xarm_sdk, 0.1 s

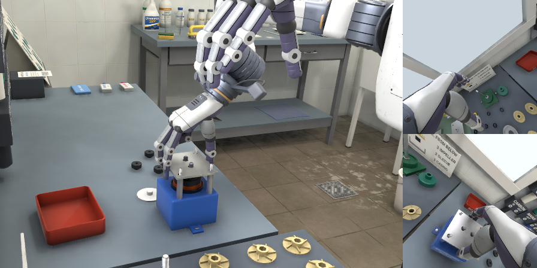R 515 -186 125, 2 0 -100, 100 0 2, 80, tips 15 0 125, 23 95 126, 6 95 125, -10 40 61, -21 40 56. L 572 116 391, 0 0 -100, -100 0 0, 96, tips 15 12 123, 21 -106 124, 4 -106 125, -13 -107 122, -28 -104 102. Base. Camera 819 528 505, -39 -84 -38, -92 39 6
right.set_servo_cartesian([514.7, -185.9, 124.7, 178.8, 0.1, 90.1])
right.set_gripper_position(711)
right.move_thumb(15.4, 0.1, 125.2)
right.move_index(23.2, 95.4, 126.1)
right.move_middle(6.4, 95.3, 125.3)
right.move_ring(-9.8, 39.9, 61.0)
right.move_little(-20.8, 39.6, 55.6)
left.set_servo_cartesian([572.3, 116.0, 390.6, 180.0, 0.0, -90.0])
left.set_gripper_position(850)
left.move_thumb(15.1, 12.0, 123.1)
left.move_index(21.1, -105.7, 124.2)
left.move_middle(4.0, -106.2, 125.3)
left.move_ring(-12.5, -106.9, 121.5)
left.move_little(-28.1, -104.4, 102.2)
base.move(0.0, 0.0, 0.0)

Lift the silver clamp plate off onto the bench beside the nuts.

right.set_servo_cartesian([514.7, -185.9, 125.2, 178.8, 0.1, 90.1])
right.set_gripper_position(580)
right.move_thumb(16.1, 25.5, 125.3)
right.move_index(22.5, 83.6, 127.4)
right.move_middle(6.3, 80.7, 124.2)
right.move_ring(-9.9, 39.9, 58.4)
right.move_little(-20.9, 39.6, 54.0)
left.set_servo_cartesian([572.1, 116.0, 390.7, 180.0, -0.1, -90.0])
base.move(0.0, -0.1, 0.0)
